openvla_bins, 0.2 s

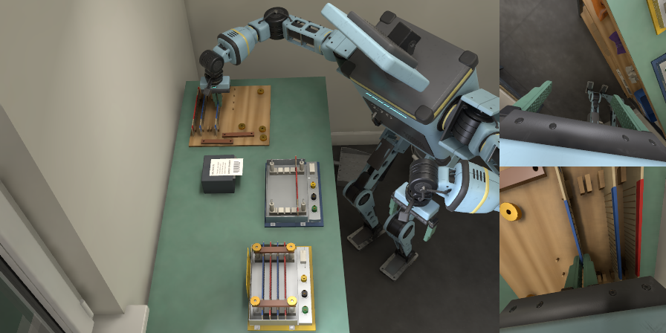R -125 -253 2070, 7 64 76, -100 1 8, 5. L 452 160 1462, 7 64 76, -64 -55 53, 110. Base. Camera 1445, -7 -65 -76

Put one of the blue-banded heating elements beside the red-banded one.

128 123 123 128 128 128 0 128 128 128 128 128 128 255 128 128 128
